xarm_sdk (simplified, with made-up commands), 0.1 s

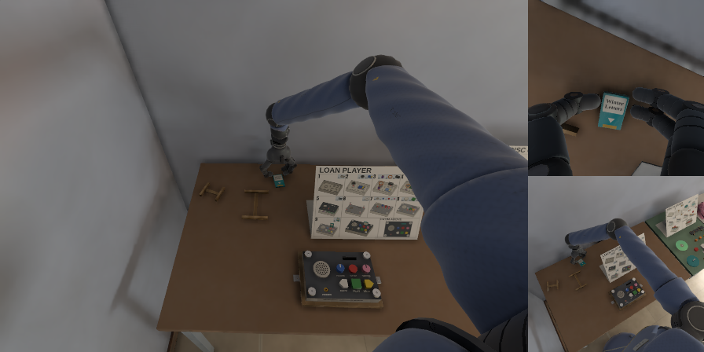R 938 -275 19, 0 0 -100, 7 -100 0, 46, tips 0 -35 159, 15 34 160, -15 34 160. Base. Camera 137 -24 923, 66 -15 -74, -23 -97 0
arm.set_servo_cartesian([937.5, -275.3, 19.2, -179.8, 0.1, 4.2])
arm.set_gripper_position(258)
arm.move_thumb(0.0, -35.0, 158.7)
arm.move_index(15.2, 33.8, 160.4)
arm.move_middle(-15.2, 33.9, 160.1)
base.move(0.0, 0.0, 0.0)

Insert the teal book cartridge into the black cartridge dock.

arm.set_servo_cartesian([938.1, -275.0, 9.3, -179.8, -0.1, 4.2])
arm.move_thumb(0.0, -35.1, 158.7)
arm.move_index(15.2, 33.3, 160.1)
arm.move_middle(-15.2, 33.8, 159.8)
